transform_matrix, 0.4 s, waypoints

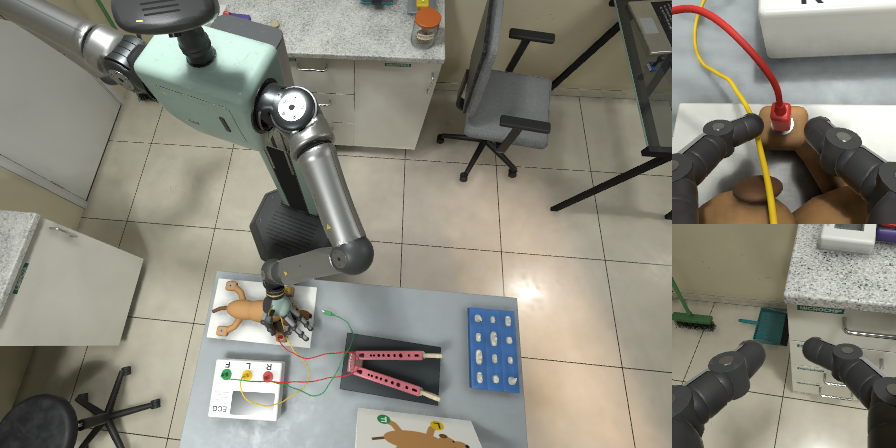R -226 -554 254, -75 -39 -53, -47 88 1, 23, tips 0 -21 145, 23 103 129, 0 19 147, -23 102 129. L 557 297 69, 70 26 -67, 26 -96 -11, 25, tips 0 22 145, 23 -99 133, 0 -20 146, -23 -102 130. Base. Camera 504 537 1263, -29 -16 -94, -37 93 -4
right matrix: -0.462 -0.467 -0.754 -0.226 -0.255 0.884 -0.392 -0.554 0.850 0.011 -0.527 0.254; gripper: 0.023; thumb: 0.000 -0.021 0.145; index: 0.023 0.103 0.129; middle: 0.000 0.019 0.147; ring: -0.023 0.102 0.129
left matrix: 0.671 0.257 0.696 0.557 0.096 -0.960 0.262 0.297 0.735 -0.109 -0.669 0.069; gripper: 0.025; thumb: 0.000 0.022 0.145; index: 0.023 -0.099 0.133; middle: 0.000 -0.020 0.146; ring: -0.023 -0.102 0.130
base: 0.000 0.000 0.000

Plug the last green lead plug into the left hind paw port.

right matrix: -0.462 -0.467 -0.754 -0.227 -0.254 0.884 -0.392 -0.554 0.850 0.010 -0.527 0.254
left matrix: 0.691 0.305 0.655 0.520 0.176 -0.950 0.257 0.290 0.701 -0.062 -0.710 0.142; gripper: 0.023; thumb: 0.000 0.021 0.145; index: 0.023 -0.102 0.130; ring: -0.023 -0.102 0.129
base: 0.000 0.000 0.001
